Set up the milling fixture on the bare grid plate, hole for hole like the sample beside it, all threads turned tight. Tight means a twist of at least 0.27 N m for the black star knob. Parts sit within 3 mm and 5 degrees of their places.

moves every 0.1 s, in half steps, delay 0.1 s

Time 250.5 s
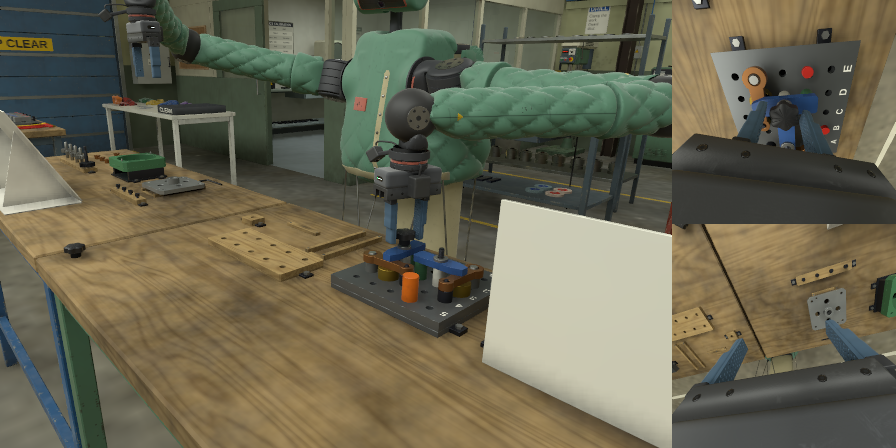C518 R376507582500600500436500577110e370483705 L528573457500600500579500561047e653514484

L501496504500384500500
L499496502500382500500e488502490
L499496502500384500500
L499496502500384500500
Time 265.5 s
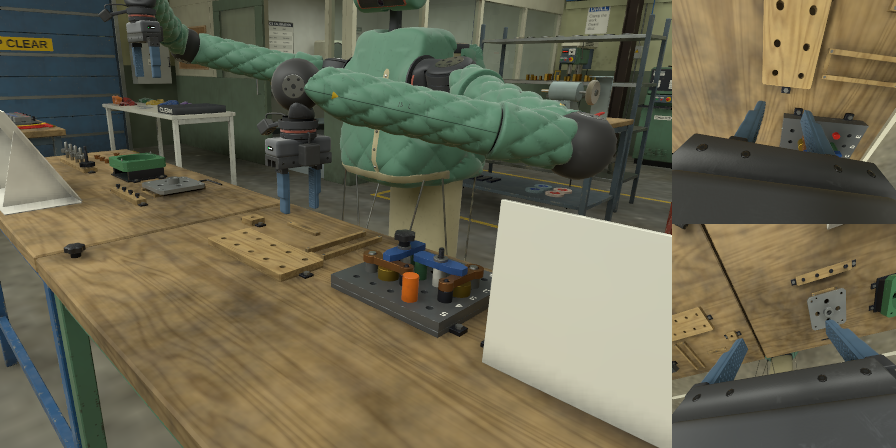C518 R376507582500600500436500577110e370483705 L475563467500600500576500565051e596533465

L389506527500460500500e369522499
L387506527498460501500e372518504
L387506527498460501500e373518510
L389508527500462500500e373520517
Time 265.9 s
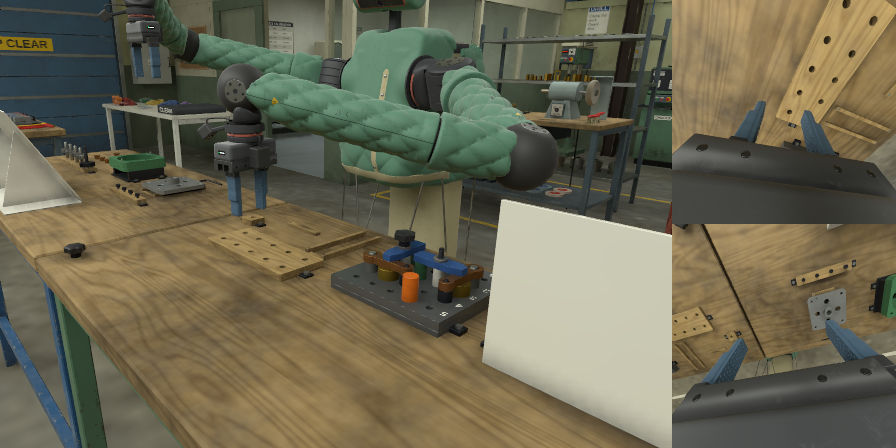C518 R376507582500600500436500577110e370483705 L451565472501600500555500584051e572536465

L387506527499460502500e374514521
L387508527499460502500e374516528
L389508525498460501500e377514532
L387508527500460500500e373514540
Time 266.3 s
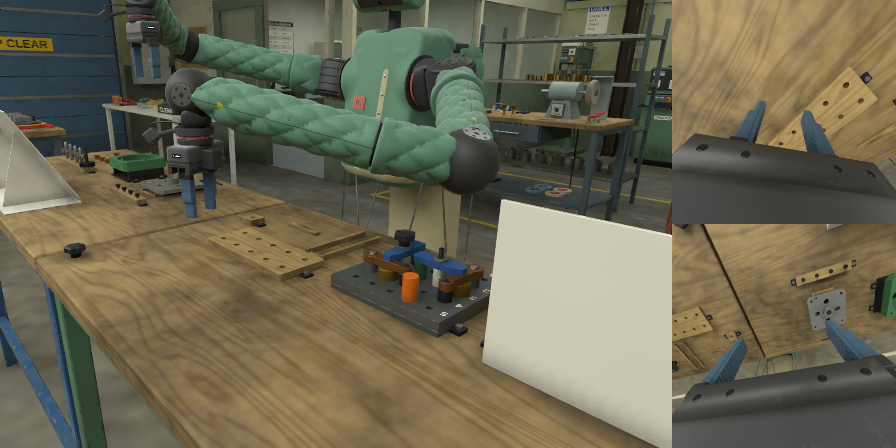C518 R376508582500600500436500577110e370483705 L428567476501600501529499596051e548539469

L387508527499460502500e374510544
L387508527499460502500e379502548
L390508524498462501500
L390506524498462501500
